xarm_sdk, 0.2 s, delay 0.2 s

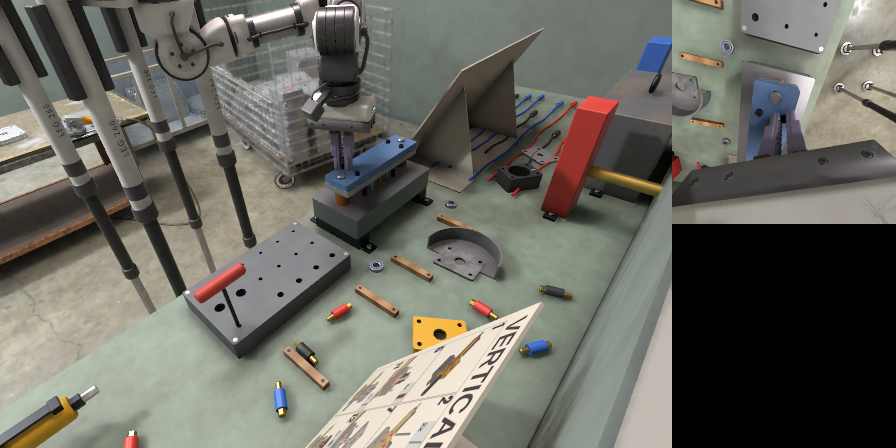R 660 -51 995, 0 1 -100, -98 -20 0, 9. Base. Camera 966 -597 1343, -41 67 -62, 87 48 -5
arm.set_servo_cartesian([660.3, -51.0, 995.1, -179.9, 0.4, -78.3])
arm.set_gripper_position(66)
base.move(0.0, 0.0, 0.0)

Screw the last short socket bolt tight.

arm.set_servo_cartesian([660.5, -51.0, 996.1, -180.3, 0.4, -129.8])
arm.set_gripper_position(0)
base.move(-0.1, 0.0, 0.0)
